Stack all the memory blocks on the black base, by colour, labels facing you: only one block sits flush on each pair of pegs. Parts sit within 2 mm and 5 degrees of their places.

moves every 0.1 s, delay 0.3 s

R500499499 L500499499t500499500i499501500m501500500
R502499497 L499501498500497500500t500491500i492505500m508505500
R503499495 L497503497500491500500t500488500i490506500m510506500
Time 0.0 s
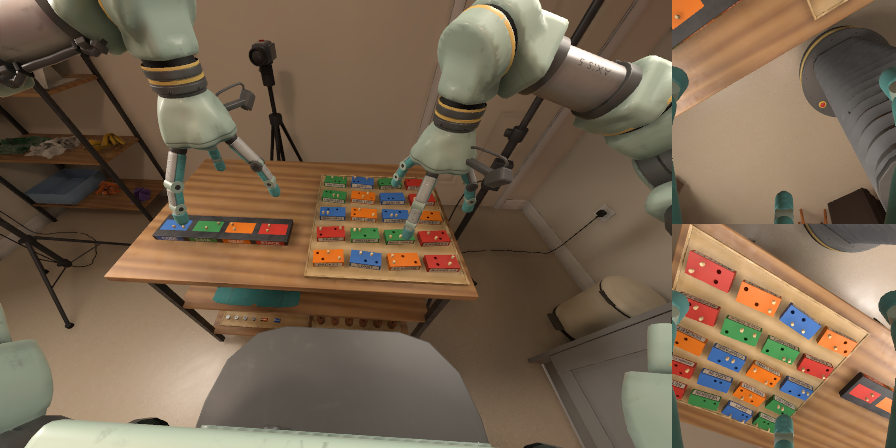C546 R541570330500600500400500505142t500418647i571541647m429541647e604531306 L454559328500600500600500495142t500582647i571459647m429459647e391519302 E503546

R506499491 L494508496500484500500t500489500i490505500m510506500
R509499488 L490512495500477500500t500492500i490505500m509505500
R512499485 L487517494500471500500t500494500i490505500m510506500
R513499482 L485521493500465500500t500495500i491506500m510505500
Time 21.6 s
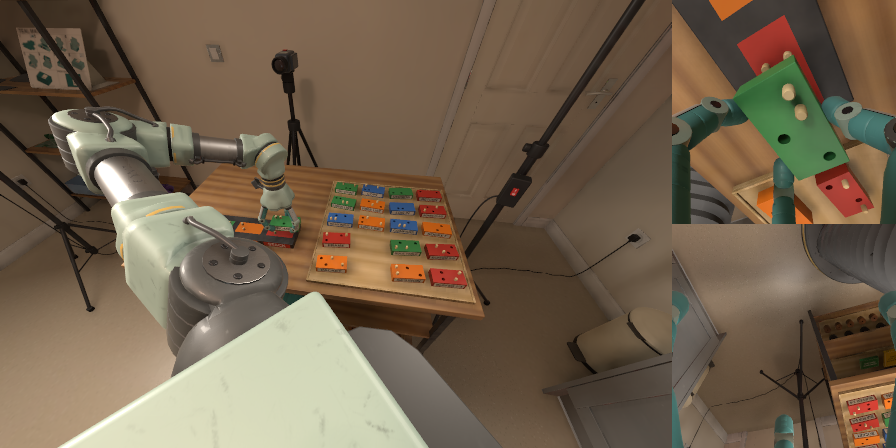C545 R595570222500600500442500582142t500418647i571541647m429541647e621535161 L456625376500600500512500599058t500540646i531481646m469482647e405541338 E555545

L423502511501501500500
L424503511501501500500
L432504509
L443506508
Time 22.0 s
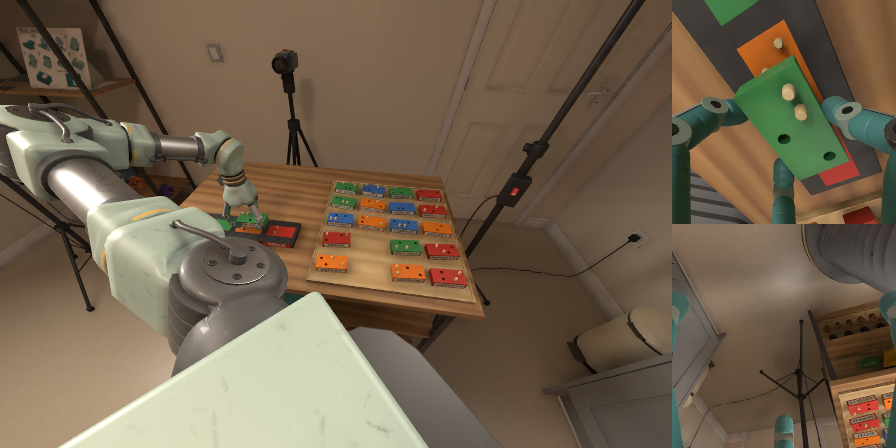C545 R595570222500600500442500582142t500418647i571541647m429541647e621535161 L428625381500600499513501599058t500540646i531481646m469482647e397537326 E555545

L457507505500501501500
L470507504
L484504502
hold
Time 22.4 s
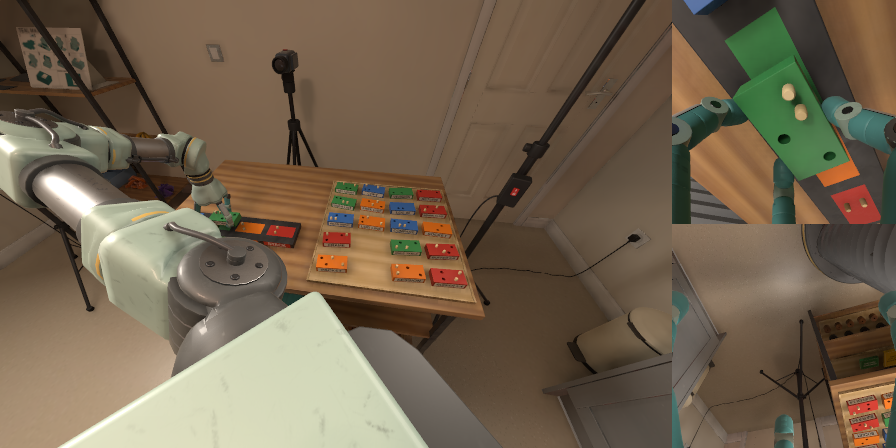C545 R595570222500600500442500582142t500418647i571541647m429541647e621535161 L405628384500600500514500599058t500540646i531481646m469482647e395537322 E555545

hold
hold
hold
hold
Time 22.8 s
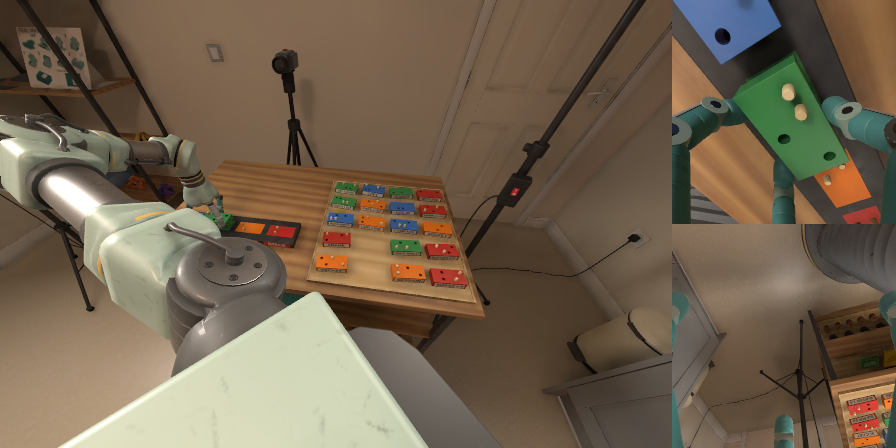C545 R596570222500600500442500582142t500418647i571541647m429541647e621535161 L399630385500600500515500599058t500540646i531481646m469482647e395539323 E555545

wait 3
L501499499501501499500
L501501499
L501503499
L500504499500501500500e499507500
L500505499e499508500
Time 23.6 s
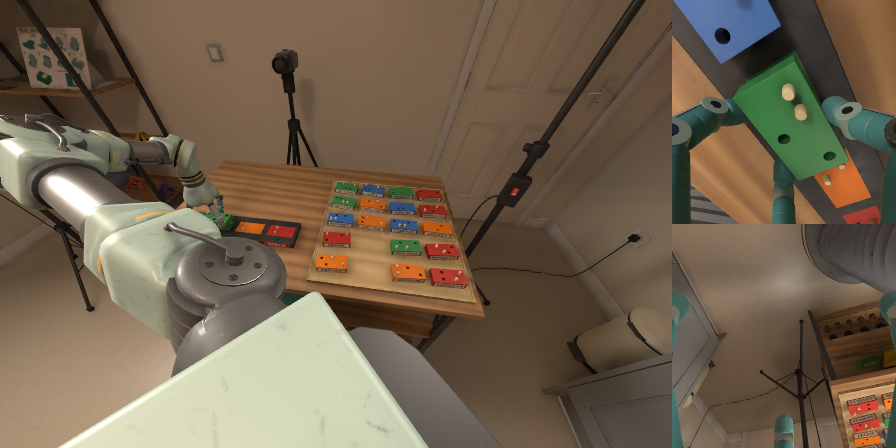C545 R595570222500600500442500582142t500418647i571541647m429541647e621535161 L399630386500600500515500599058t500540646i531481646m469482647e395539323 E555545

L500505499e500505501
L500505499
hold
hold
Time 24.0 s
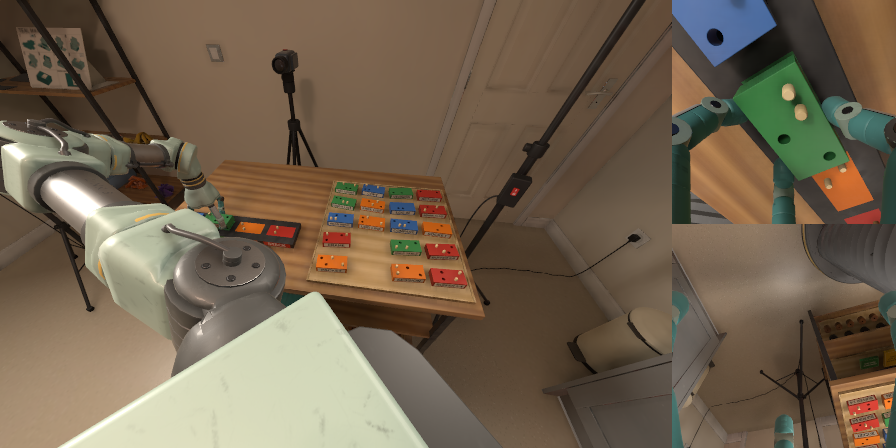C545 R595570222500600500442500582142t500418647i571541647m429541647e621535161 L399631386500600500516500599058t500540646i531481646m469482647e394541323 E555545

L500499498
hold
hold
hold
L500499499t500495499m500503499
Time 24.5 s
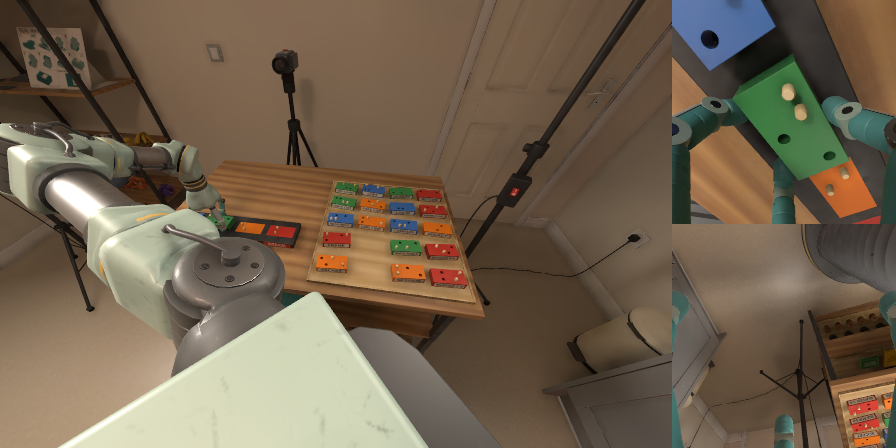C545 R595570222500600500442500582142t500418647i571541647m429541647e621535161 L399633386500600500516500599058t500540646i531481646m469482647e395541323 E555545

L500500499t500498500i500501500m500501500
Lt500501500i501500500m499500500
L500497499t500502500i502499500m498499500
L502486498t500503500i503498500m497498500
L506475496t500504500i504498500m496498500
L520471490500499500500t500510500i511494500m488494500
L536474484t500507500
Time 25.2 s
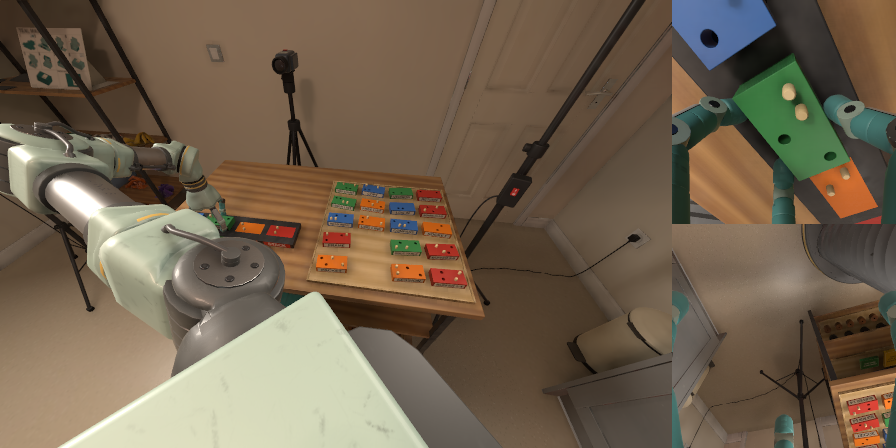C545 R595570222500600500442500582142t500418647i571541647m429541647e621535161 L399633386500600500516500599062t500542647i532480646m468481646e395542323 E555545

L553482478500498500500e499486492
L564489474t500501500i503499500m497498500e500492496
L570496472500498500500e502498503
L571500472
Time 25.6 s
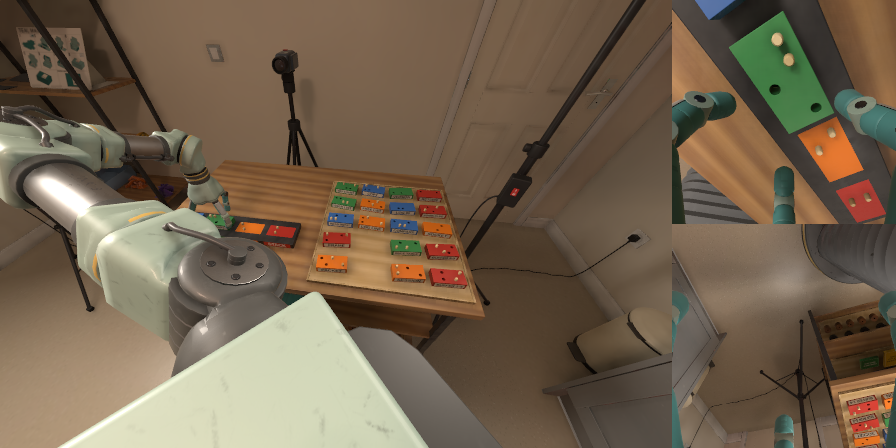C545 R596570222500600500442500582142t500418647i571541647m429541647e621535161 L408624382500600500516500599083t500550647i542475646m458476647e394535320 E555545

L571502472500498499500
L571503472500498499500
L571503472500498499500e517514530
L571504471500498499500e521519535
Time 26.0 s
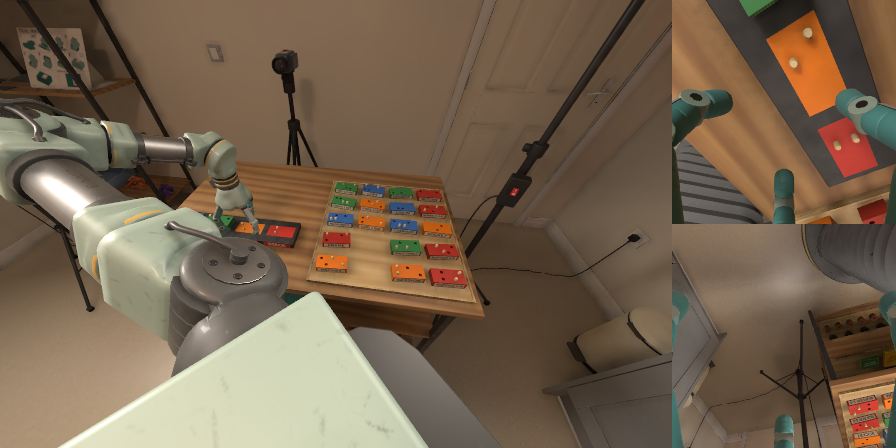C545 R595570222500600500442500582142t500418647i571541647m429541647e621535161 L432623373500600501514499599085t500551647i543475646m456475647e395533321 E555545

L571504471500498499500e526523540
L570504470500498500500e531526544
L569504469499498500500
L568505468500498500500
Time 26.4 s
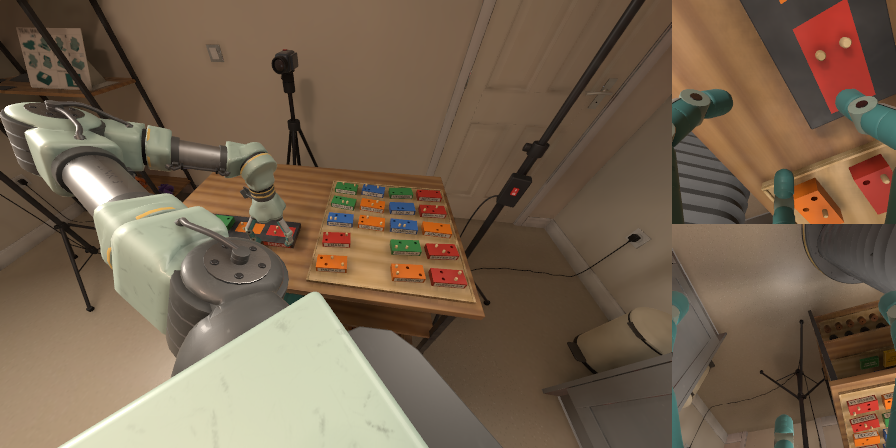C545 R595570222500600500442500582142t500418647i571541647m429541647e621535161 L458625363500600501511499599085t500551647i544475646m456475647e400537330 E555545

L560504470500498499500
L551503474500498499500
L537502480
L526502485
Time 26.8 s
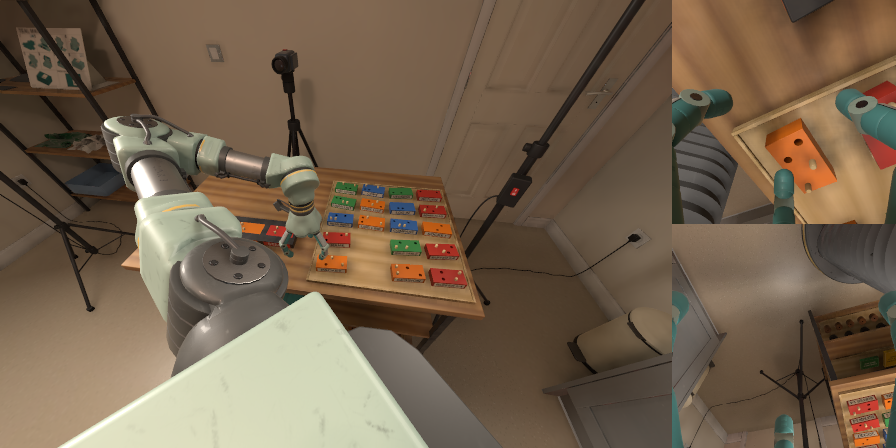C545 R595570222500600500442500582142t500418647i571541647m429541647e621535161 L482627353500600501509499600085t500551647i544475646m456475647e413547346 E555545

L514501491
L506500495
hold
hold
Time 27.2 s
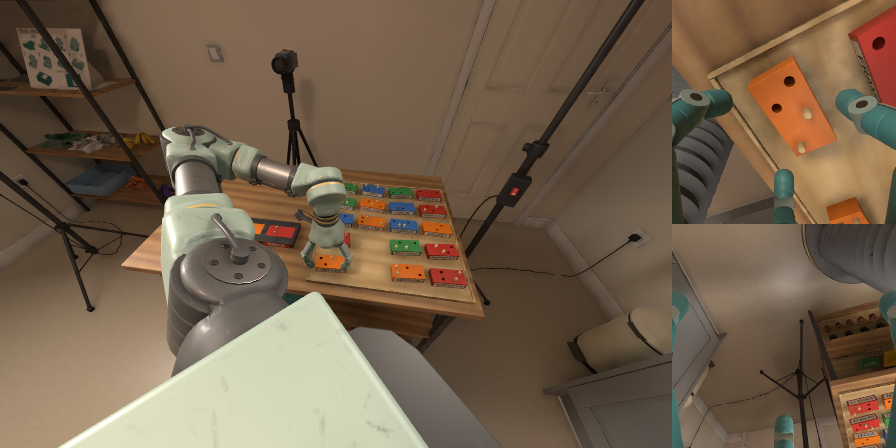C545 R595570222500600500442500582142t500418647i571541647m429541647e620535161 L495628346500600500507500600085t500551647i544475646m456475647e426555357 E555545

hold
L500510499t500498500i498501500m502501500
L500519499500499501500t500495500i494504500m506504500
L500524499t500499500i499501500m501501500
L499520499t500495499i494504499m506503499
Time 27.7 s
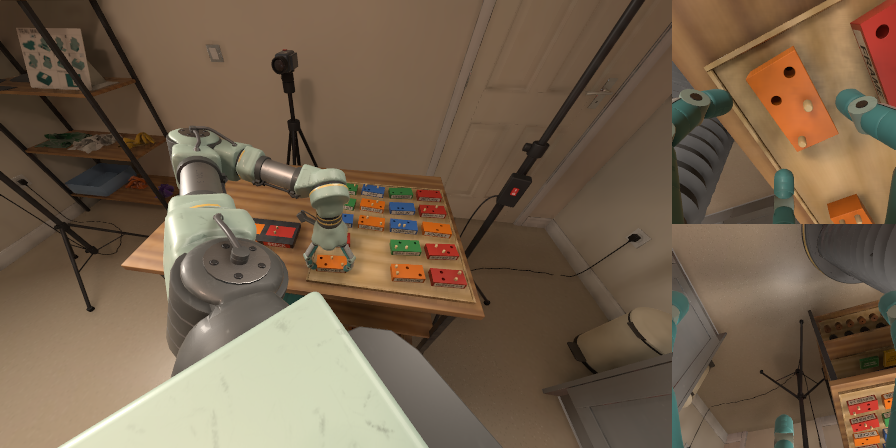C545 R595570222500600500442500582142t500418647i571541647m429541647e620535161 L496628345501600500507500600085t500551647i543475646m456475647e428556358 E555545

L499512500t500499500i501500500m500499500
hold
Lm498499500
Li501499500m499500500
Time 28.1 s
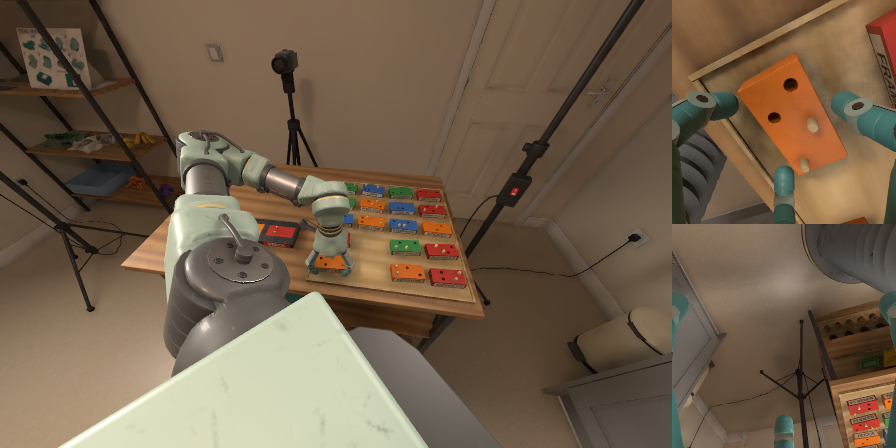C545 R595570222500600500442500582142t500418647i571541647m429541647e620535161 L496636345499600500507500600075t500546646i539478646m461477646e430559358 E555545

hold
Lt500496500i496502500m504502500
L500499499t500488500i490506500m510506500
L500500499t500488500i490506500m510506500
L500499499t500498499i497502499m503502499
L499497499t500497499i496503499m504503499
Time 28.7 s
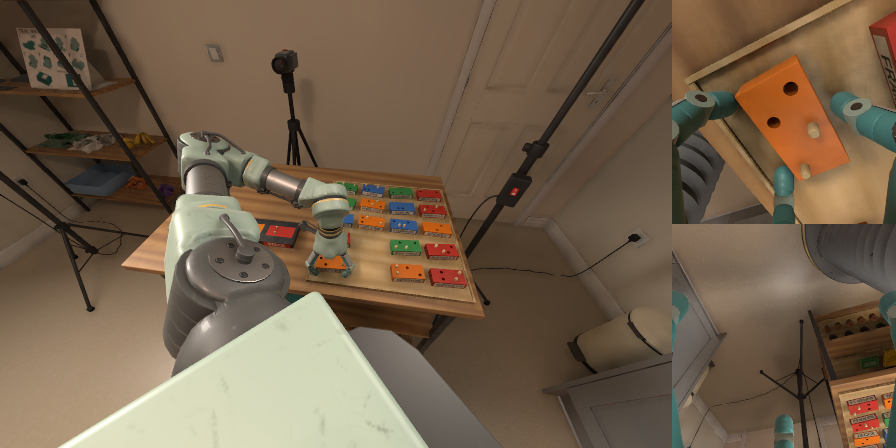C545 R595570222500600500442500582142t500418647i571541647m429541647e620535161 L496637345500600500507500600076t500546647i540477646m460477647e430559359 E555545

L495491501t500496499i497503499m503503499
L490485504t500493499i496504500m504504500
L479480510500501499500
L467478516m502504499
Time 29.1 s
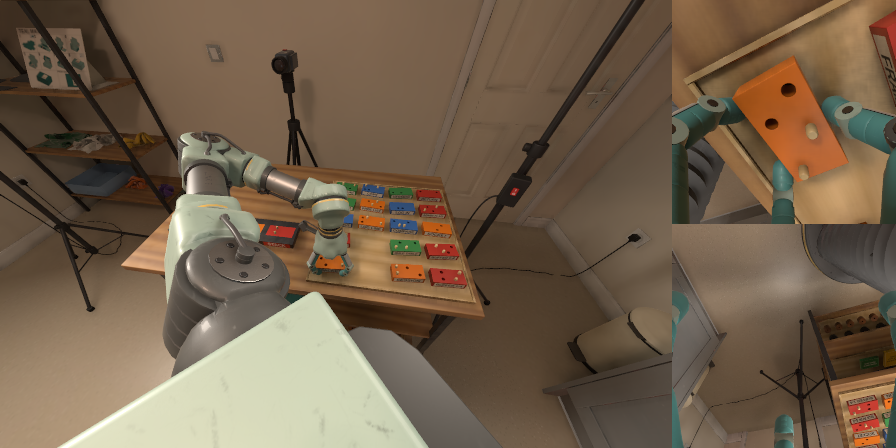C545 R595570222500600500442500582142t500418647i571541647m429541647e620535161 L497637345500600500507500600061t500540647i533480646m467480646e430559359 E555545

L451479524500502500500i498504499
L440482529500502500500e451467460
L433487533500502500500e454469456
L431491534500502500500e459473456
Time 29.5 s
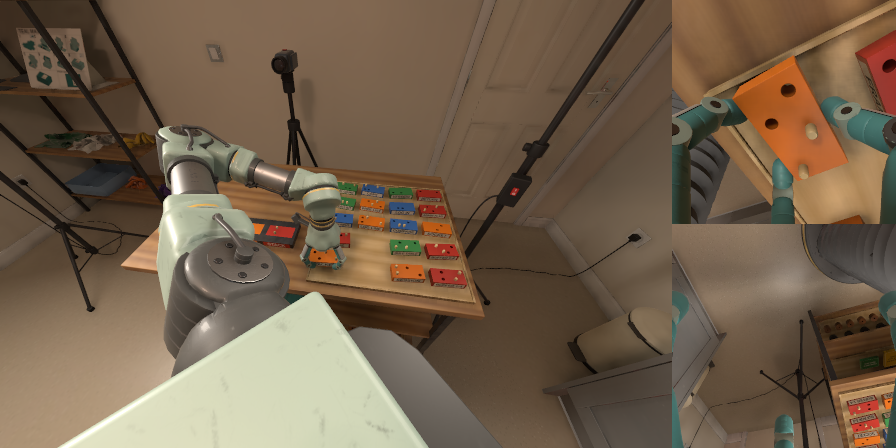C545 R595570222500600500442500582142t500418647i571541647m429541647e620535161 L490632349500600500507500600059t500539647i531481647m469481647e422553354 E555545

L430495535
L430497535501502501500t500494499i499505499m501505500
L431500535501503500500
L432502534e487493480
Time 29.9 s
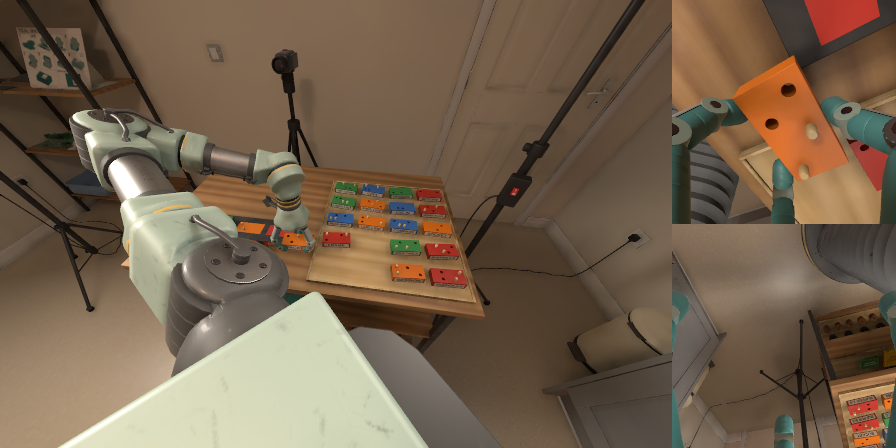C545 R595570222500600500442500582142t500418647i571541647m429541647e621535161 L468627360500600500510500600059t500539647i531481646m469481646e406541339 E555545

L439503530500502500500
L448504525
L461504518501502501500
L473504513
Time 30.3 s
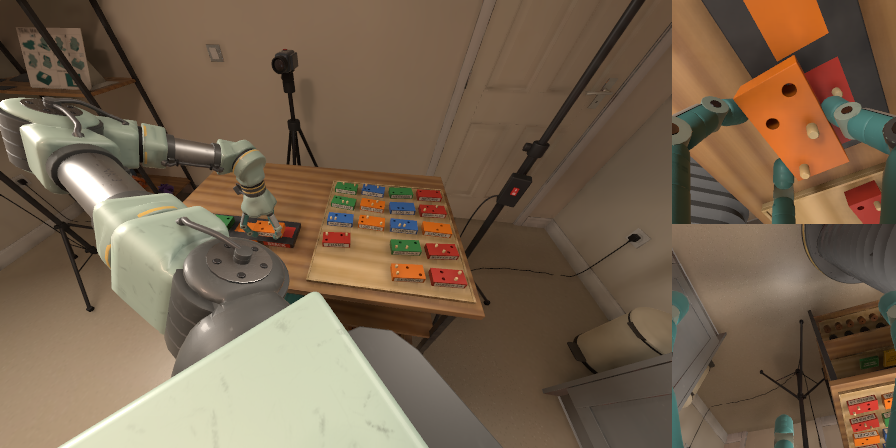C545 R595570222500600500442500582142t500418647i571541647m429541647e621535161 L444627373500600500513500599059t500540647i531482646m469482646e399535329 E555545

L485502507
hold
hold
hold
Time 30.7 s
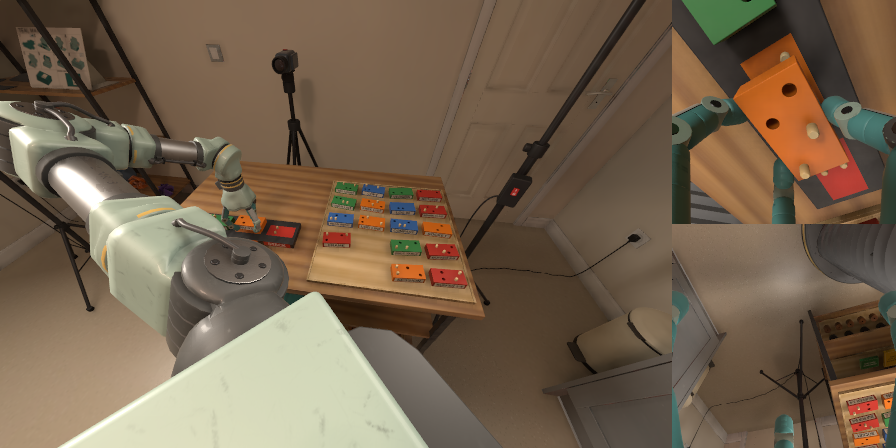C545 R595570222500600500442500582142t500418647i571541647m429541647e621535161 L428629381500600500514500599059t500540647i531482646m469482646e398536327 E555545

L500498498500500500500
L500500498500500499500
L500502497
L499504498500500499500
L500505498
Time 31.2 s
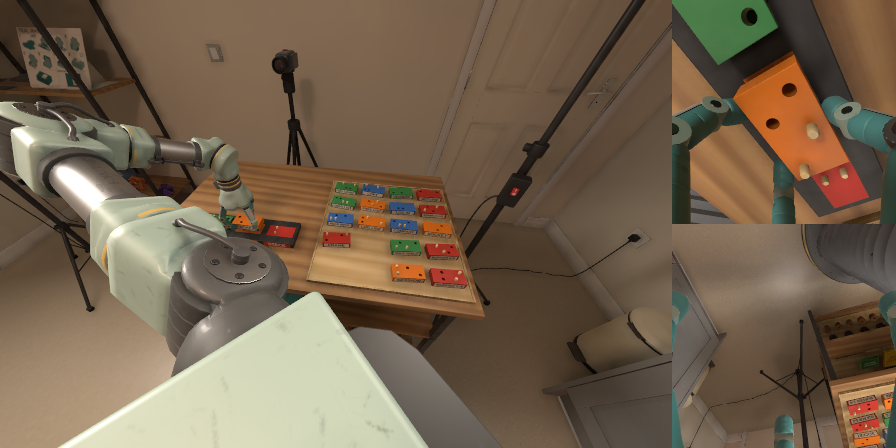C545 R595570222500600500442500582142t500418647i571541647m429541647e621535161 L426630382500600500515500599059t500540647i531482646m469482647e398536327 E555545

L500505499
L500505499
L500504499
hold
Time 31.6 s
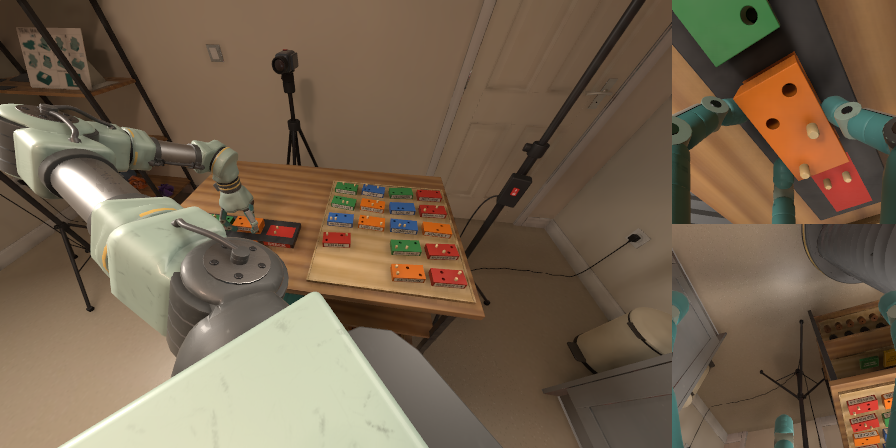C545 R595570222500600500442500582142t500418647i571541647m429541647e621535161 L426632381501600500515500599059t500540647i531482646m469482647e398537327 E555545

hold
hold
Lt500497500i500502500m500502500
L500500499t500499500i500500501m500499500
Lt500501500i501499500m499499500
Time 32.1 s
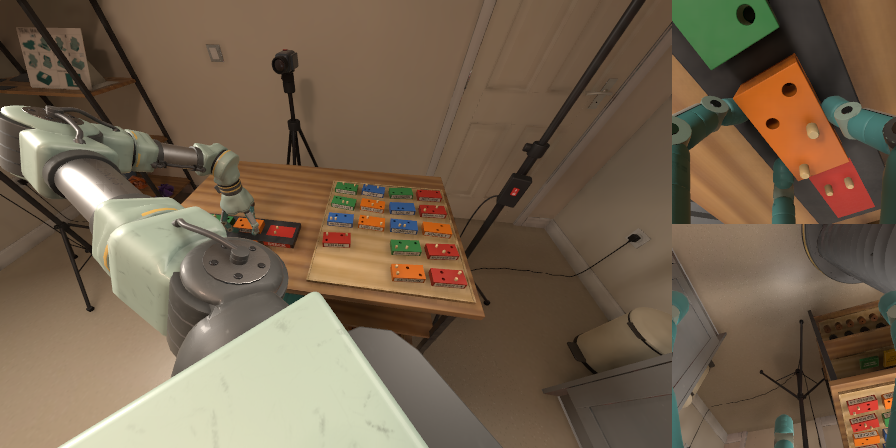C545 R595570222500600500442500582142t500418647i571541647m429541647e621535161 L426633382501600500515500599059t500540647i532482646m469482647e398538328 E555545

L500497498t500503500i502499500m497499500
L501487498t500504500i504499500m496499500
L505476497t500507500i508496500m491496500
L520469493t500508500i510494500m489494500e499491495
L537470487
L554477481i505497500
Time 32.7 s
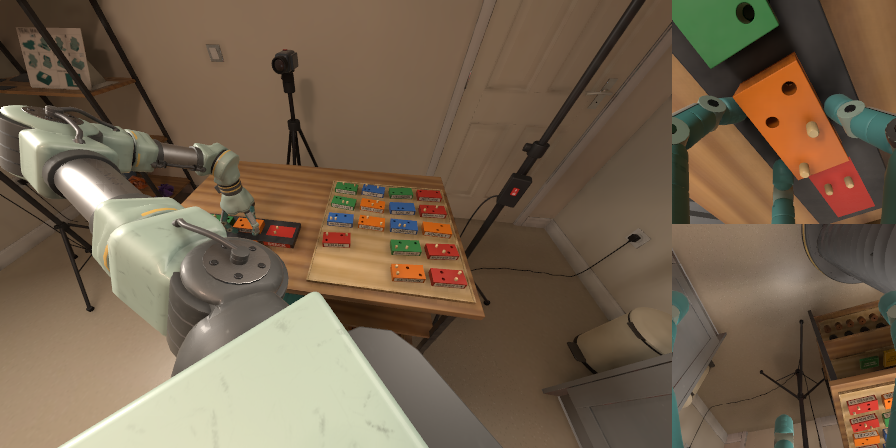C545 R595570222500600500442500582142t500418647i571541647m429541647e621535161 L427632381501600500515500599064t500543647i534480646m467480647e398537327 E555545

L564485478499499500500
L571492476
L573496476e519516531
L572499476500499499500e524523535
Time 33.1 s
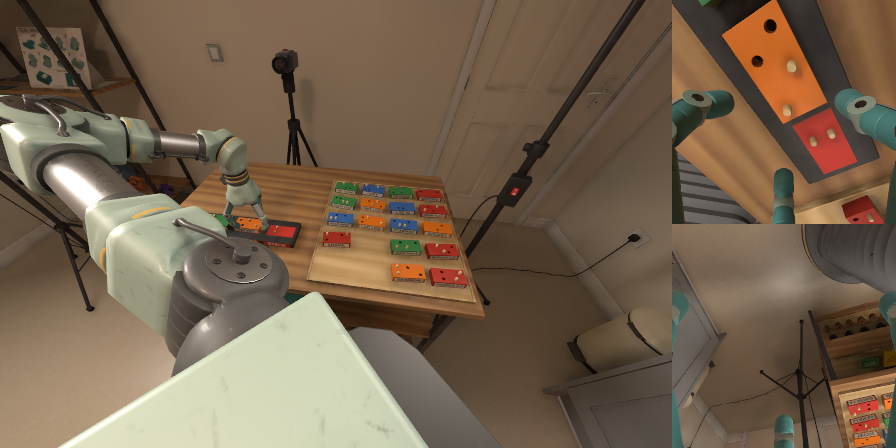C545 R595570222500600500442500582142t500418647i571541647m429541647e621535161 L437622378501600501515499599084t500551647i543475647m457475647e398534327 E555545

L572500476
L572501476
L572502475500499500500
L572502476
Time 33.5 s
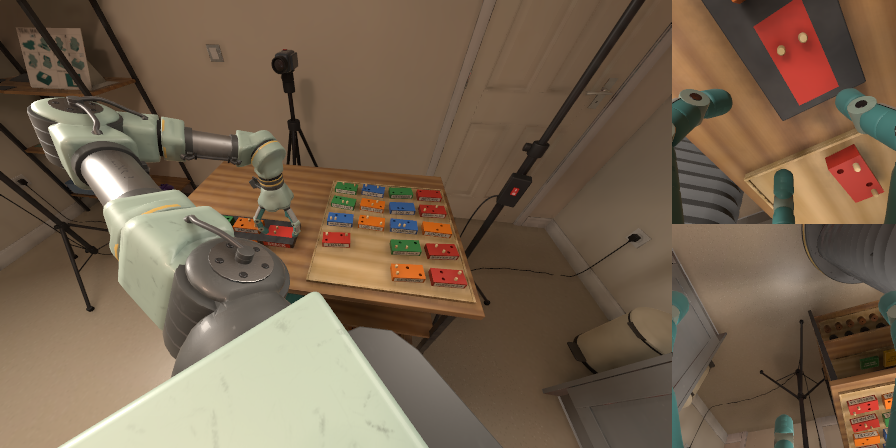C545 R595570222500600500442500582142t500418647i571541647m429541647e621535161 L463621370501600500514500599086t500551647i544474647m456474647e405538337 E555545

L572503476
L572503476
L572503475500499500500
L572503475e580534526
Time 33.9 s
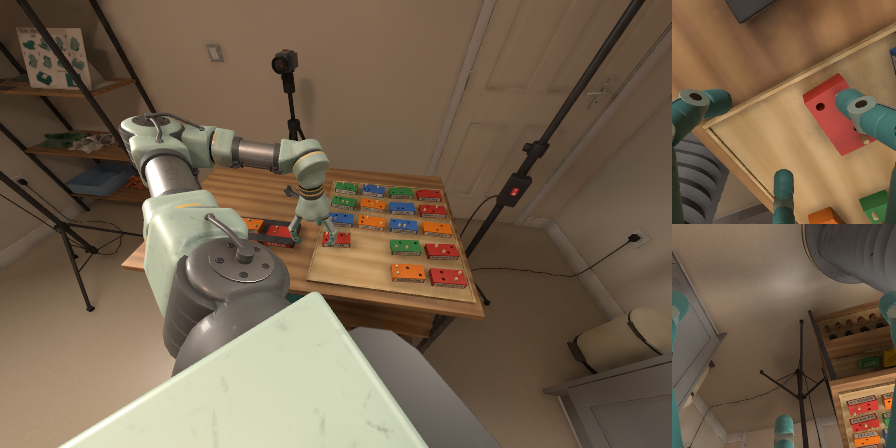C545 R595570222500600500442500582142t500418647i571541647m429541647e621535161 L489622362501600500512500599086t500551647i544474647m456474647e420550352 E555545

L573503476
L572503476
L572504476500499500500
L571504476
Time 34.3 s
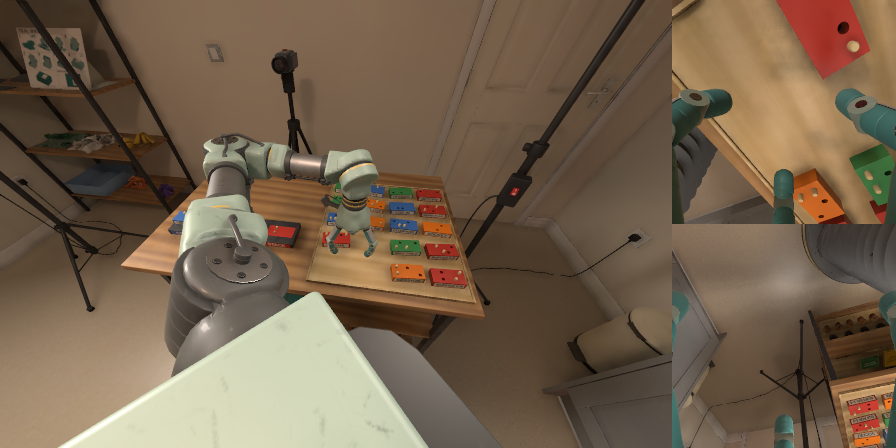C545 R595570222500600500442500582142t500418647i571541647m429541647e620535161 L514624353500600500511500599086t500551647i544474647m456474647e445564364 E555545

L572504476
L572504476
L570504476
L562503478501499499500
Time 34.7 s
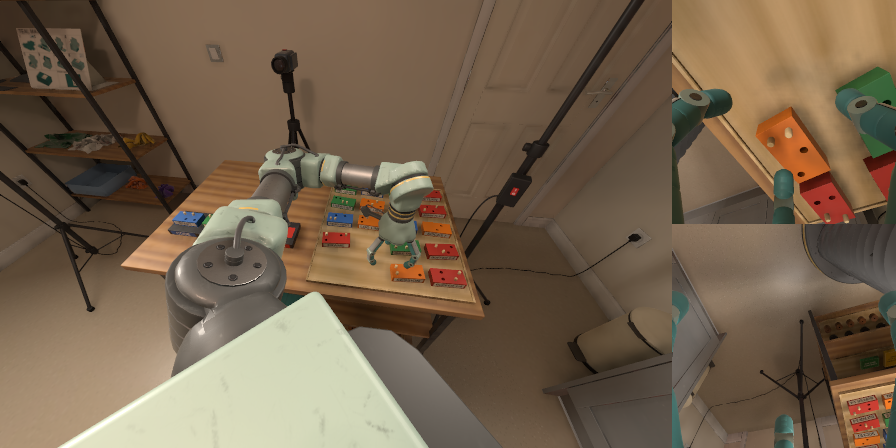C545 R595570222500600500442500582142t500418647i571541647m429541647e620535161 L540625345500600500510501599086t500551647i544474647m456474647e474572367 E555545

L552502482
L539502487
L528502491
L515501495
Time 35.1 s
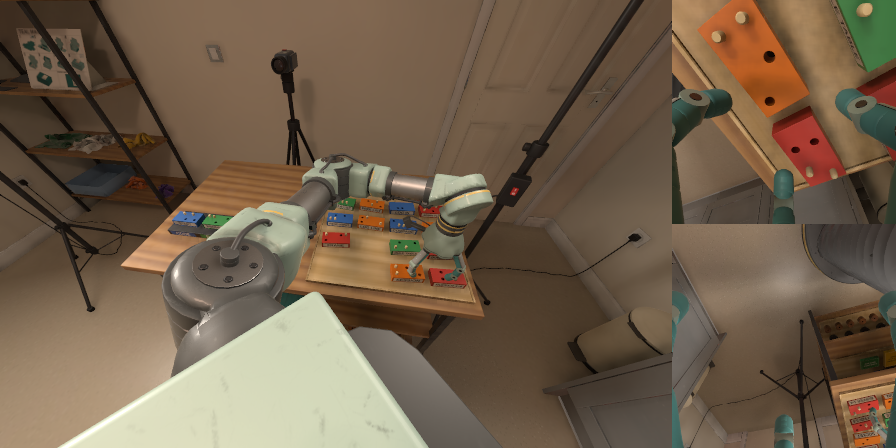C545 R595570222500600500442500582142t500418647i571541647m429541647e620535161 L565627337500600500510500599086t500551647i544474647m456474647e500574362 E555545

hold
L500499499
hold
hold
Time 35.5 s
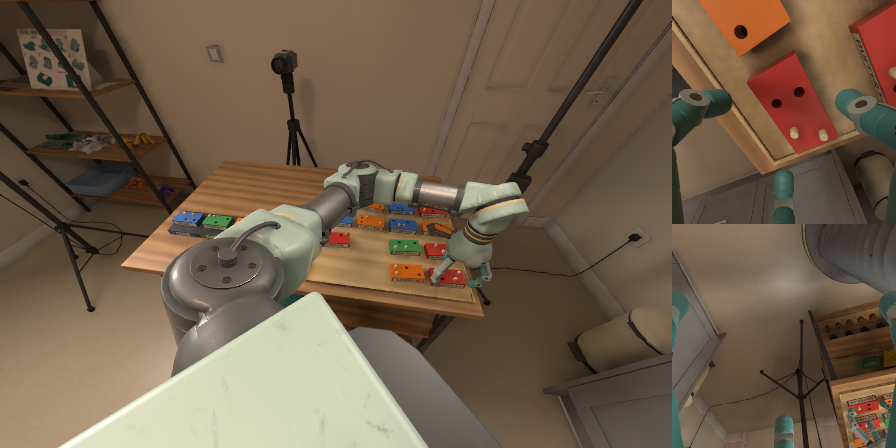C545 R595570222500600500442500582142t500418647i571541647m429541647e620535161 L577628333500600500509500600086t500551647i544474647m456474647e511575358 E555545

hold
hold
L498499501
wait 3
L498509499t500496499i497502500m503502500
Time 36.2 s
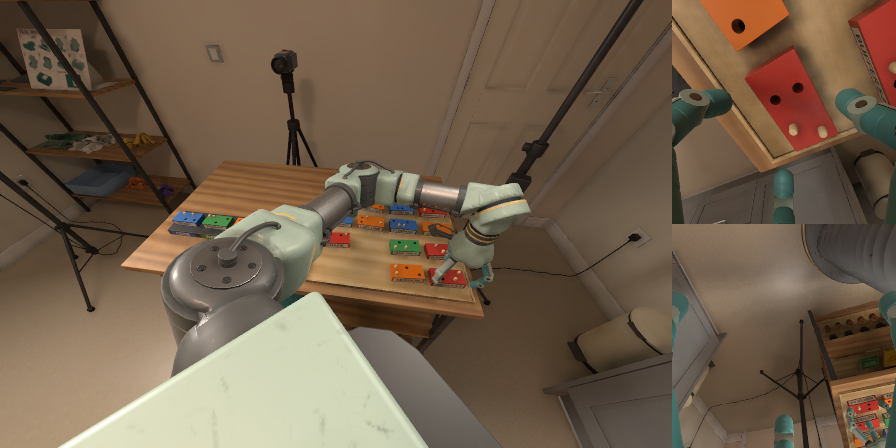C545 R595570222500600500442500582142t500418647i571541647m429541647e620535161 L578628333500600500509500600086t500551647i544474647m456474647e511575357 E555545

L498518498499500500500t500497499i496503500m504503500
L498523498i497502500m503502500
L499519499t500497500i496502500m504502500
L499511500t500499500i499500500m501500500
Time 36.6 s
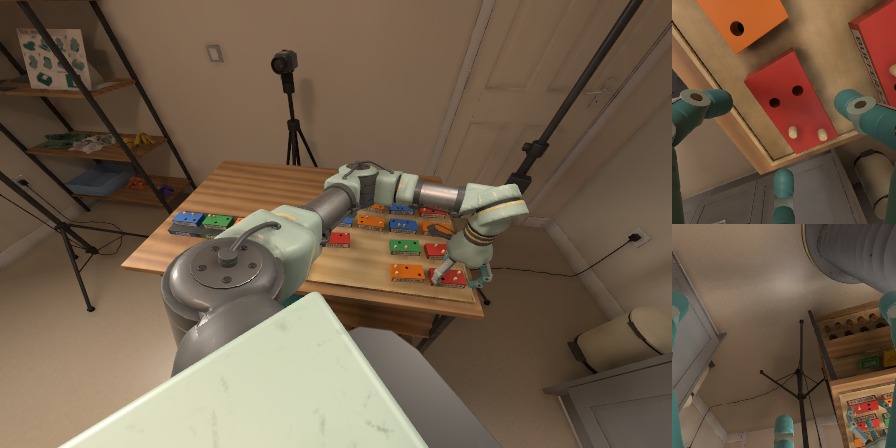C545 R595570222500600500442500582142t500418647i571541647m429541647e620535161 L577630333500600500509500600082t500549647i543475647m457475647e511575358 E555545

Li501500500
L499500500m499500500
Lm499500500
hold
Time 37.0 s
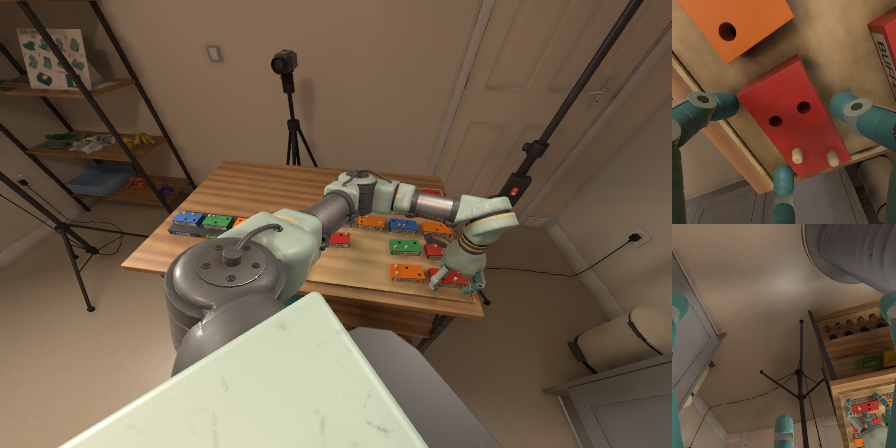C545 R595570222500600500442500582142t500418647i571541647m429541647e620535161 L577637333500600499509501600076t500546646i539477647m460477647e510580356 E555545

Lt500496500i496502500m504502500
Lt500488500i489506500m510506500
Lt500488500m510506500
Lt500499500i497501500m503501500
L499497500t500497499i497503499m504503499
L499490500
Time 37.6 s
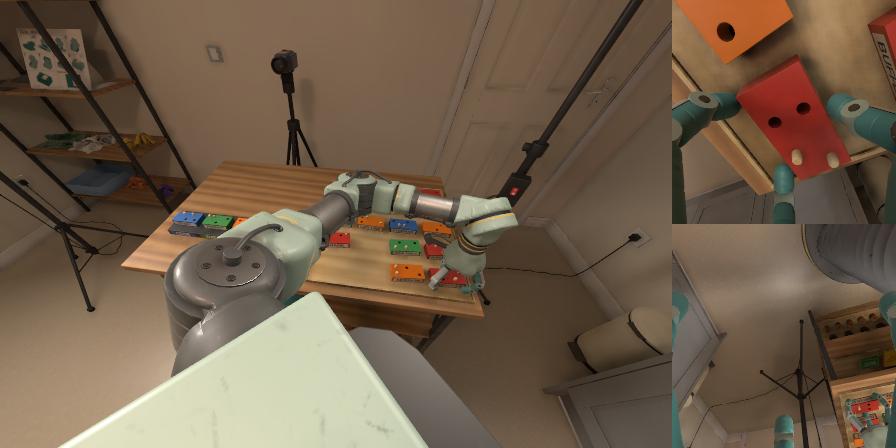C545 R595570222500600500442500582142t500418647i571541647m429541647e620535161 L577637333500600499509501600068t500542646i537479647m463479647e510580356 E555545

L497481500t500493499i496504499m504505499
L490469503i497504499
L480462506m502504499
L460464514t500494499i498505499
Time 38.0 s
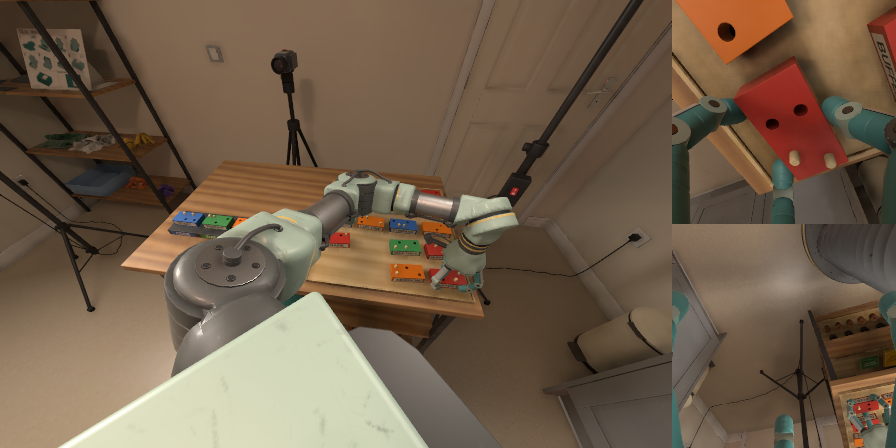C545 R595570222500600500442500582142t500418647i571541647m429541647e620535161 L577636333500600499509501600060t500540646i532481646m469481646e510580356 E555545

L441472520500501501500
L428483525
L424491526
L423497527500501500500m501505500
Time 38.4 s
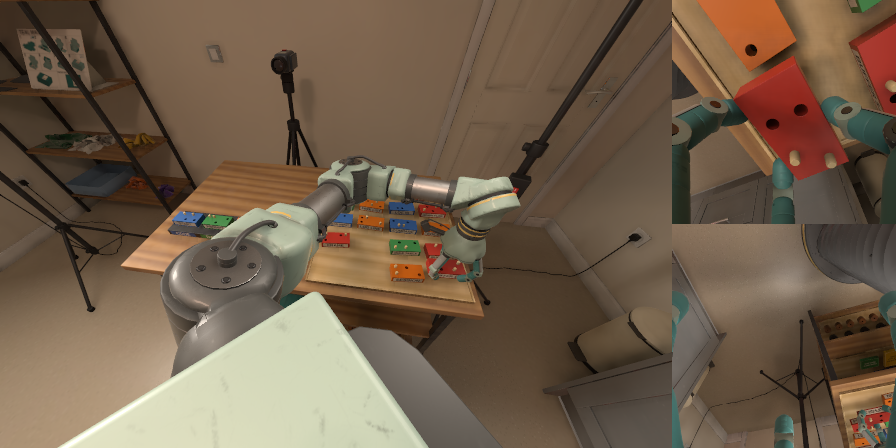C545 R595570222500600500442500582142t500418647i571541647m429541647e619535161 L571625335501600500510500600058t500539647i531481646m469481646e505573361 E555545

L424499527
L424501526500501500500
L424502525
L424503526500501501500i499504500m501504499
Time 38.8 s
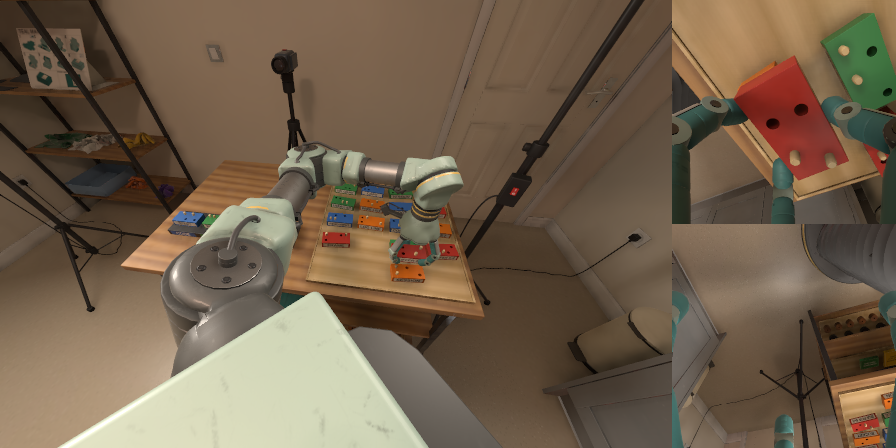C545 R595570222500600500442500582142t500418647i571541647m429541647e620535161 L545621344500600500511500599058t500540647i531482646m469481646e479569367 E555545

L424503526500501501500
L424504526
L424505526500501501500
L424506526
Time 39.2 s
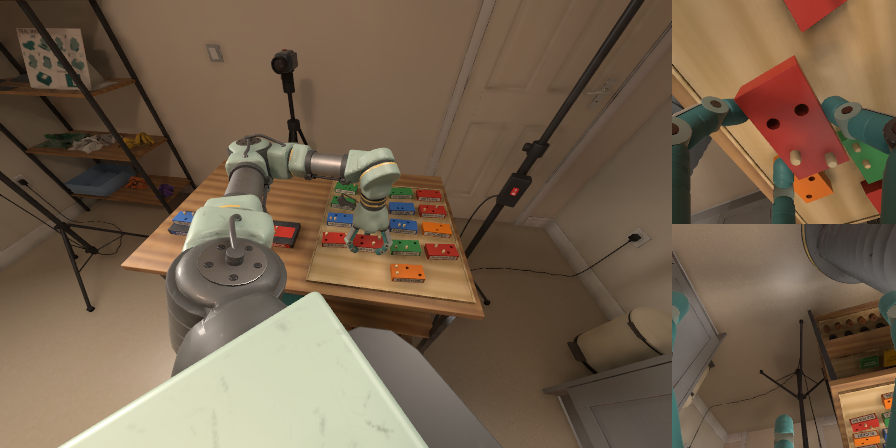C545 R595570222500600500442500582142t500418647i571541647m429541647e620535161 L518622354501600500512500599058t500540647i531482646m469482647e449564365 E555545

L424506526500501500500
L424507525500501500500
L426507525500501500500
L434507522e472479471
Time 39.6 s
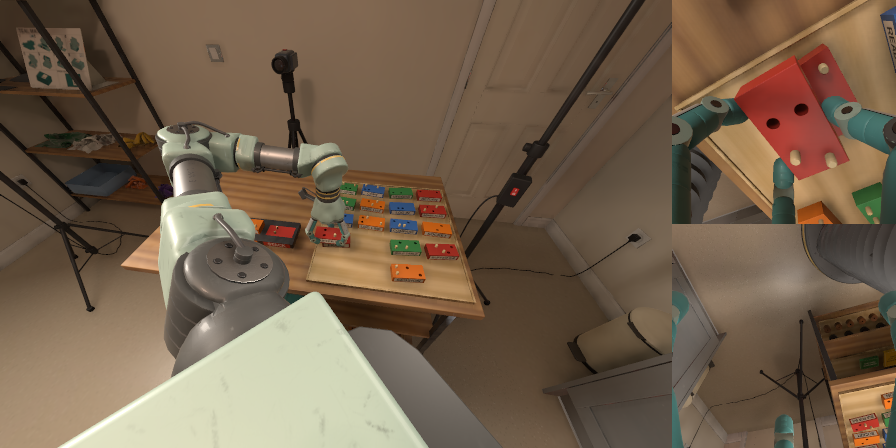C545 R595570222500600500442500582142t500418647i571541647m429541647e620535161 L492624364500600500513500599058t500540647i531481647m469482646e423552355 E555545

L444506519
L458505514501501500500
L470504509
L483502504
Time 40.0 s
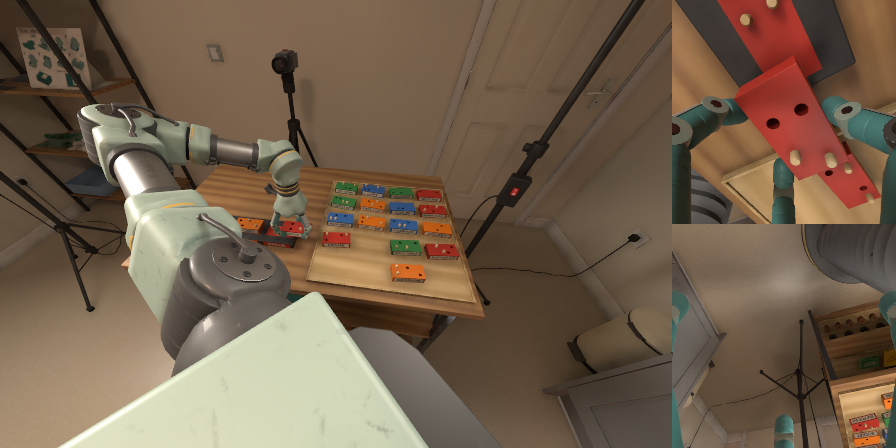C545 R595570222500600500442500582142t500418647i571541647m429541647e621535161 L466627373500600499514501599058t500540647i531481647m469482646e409541342 E555545

hold
hold
L500498499
hold
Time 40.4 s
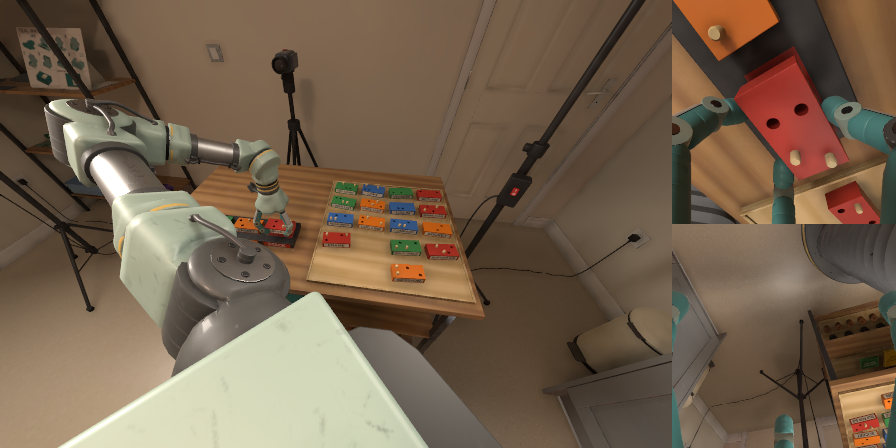C545 R595570222500600500442500582142t500418647i571541647m429541647e621535161 L453630377500600500515500599058t500540647i531481647m469482646e405538337 E555545

hold
hold
L501498498
hold
L501498498
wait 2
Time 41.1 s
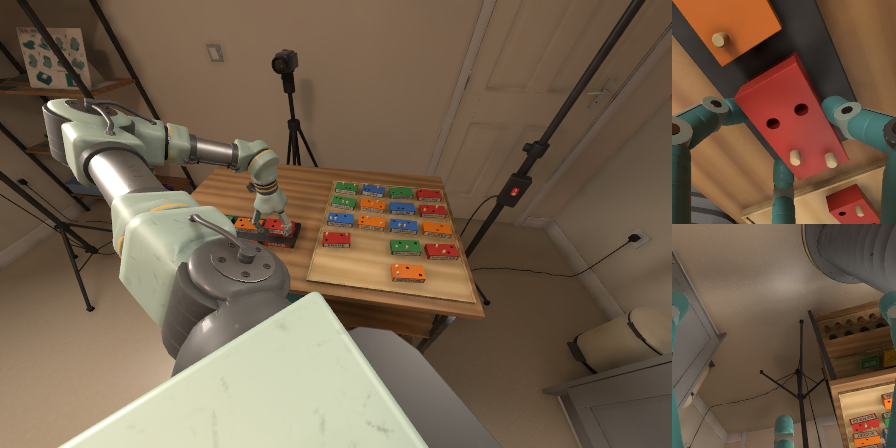C545 R595570222500600500442500582142t500418647i571541647m429541647e621535161 L453630377500600500515500599058t500540647i531481647m469482646e405538337 E555545

L500499499500500499500
L500500500
L500502500500500498500
L500504500
L500505499
L499505499
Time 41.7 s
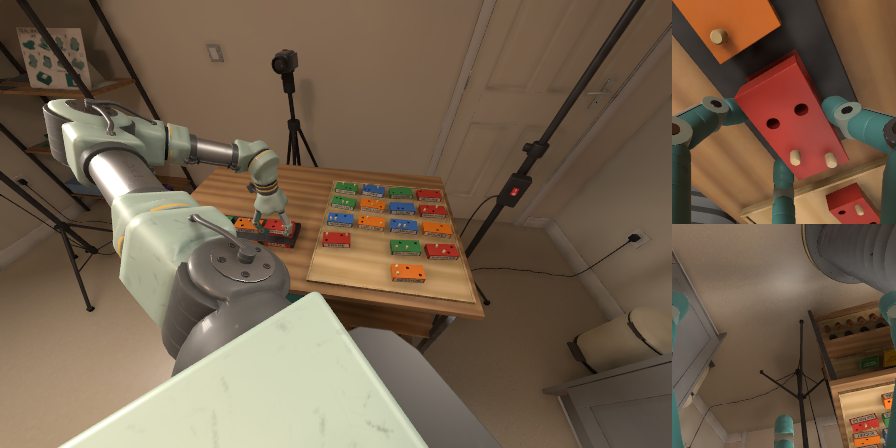C545 R595570222500600500442500582142t500418647i571541647m429541647e621535161 L453630377501600500515500599058t500540647i531481647m469482646e405538337 E555545

L500505499
hold
hold
hold
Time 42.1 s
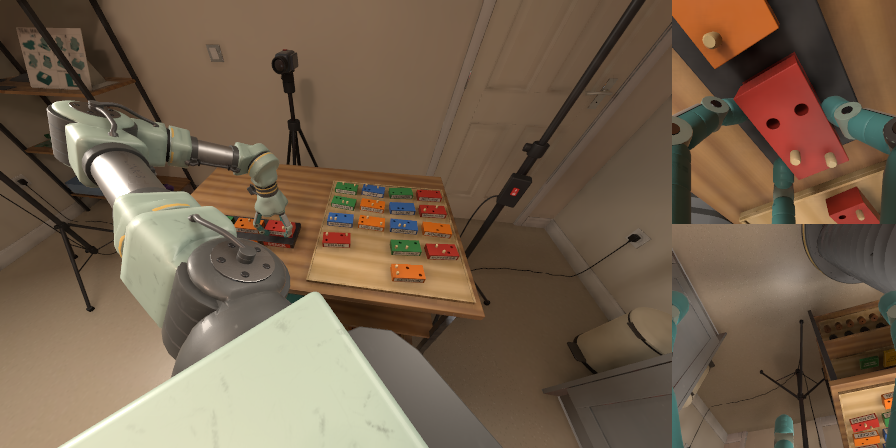C545 R595570222500600500442500582142t500418647i571541647m429541647e621535161 L453632377502600499515500599058t500540647i531482647m469482646e405539338 E555545

L500499498t500495499m500503500
L500500498t500498500i500501500m500501500
Lt500501500i501500500m499500500
L500497499t500502500i502499500m498499500
L500487499t500503500i503498500m497498500
L501476500t500504500i504498500m496498500
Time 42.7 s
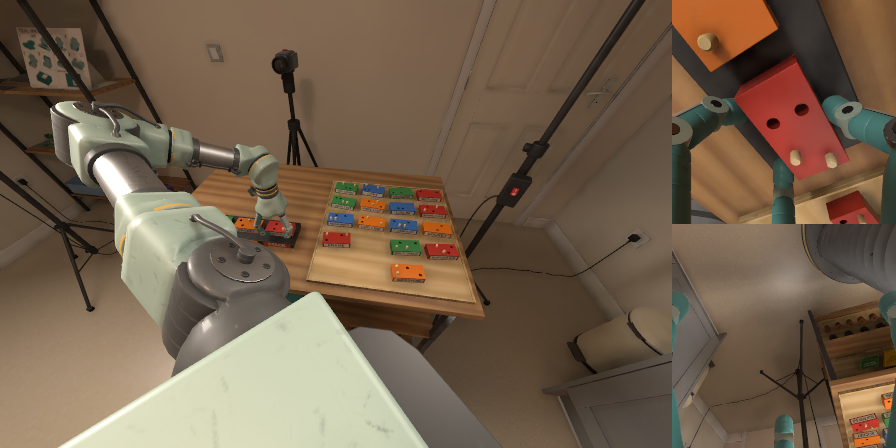C545 R595570222500600500442500582142t500418647i571541647m429541647e621535161 L453633377502600500515500599059t500541647i531481647m469482646e405539338 E555545

L508466501t500510500i511494500m489494500
L518464504t500507500
L537474509m492496500
L553488515500500501500
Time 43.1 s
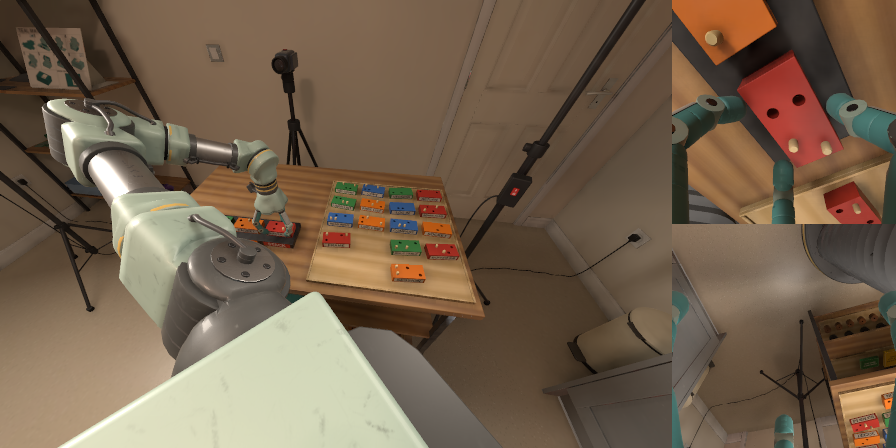C545 R595570222500600500442500582142t500418647i571541647m429541647e621535161 L454628378502600500515500599068t500545647i535479647m466479646e405538337 E555545

L564501518
L566506519500499501500
L566508518
L564508517
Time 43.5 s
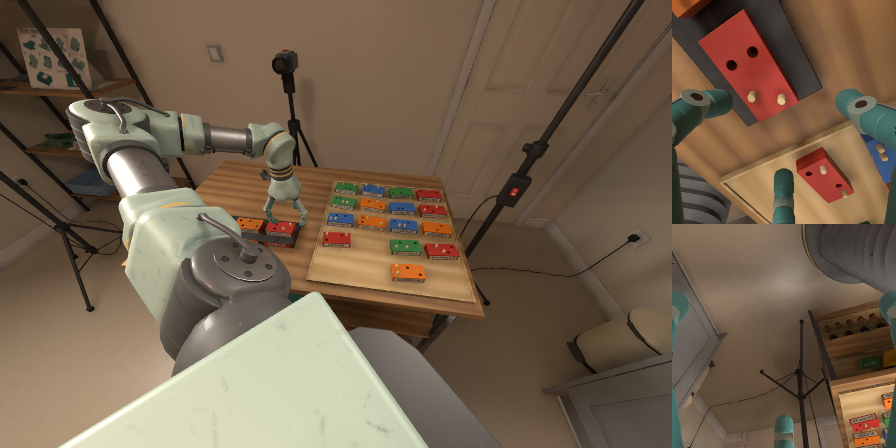C545 R595570222500600500442500582142t500418647i571541647m429541647e621535161 L467621382501600500515500599085t500551647i544475647m456475647e409539342 E555545

L557509515
L548509513501499501500
L535510509e535519515
L524509506e526512510
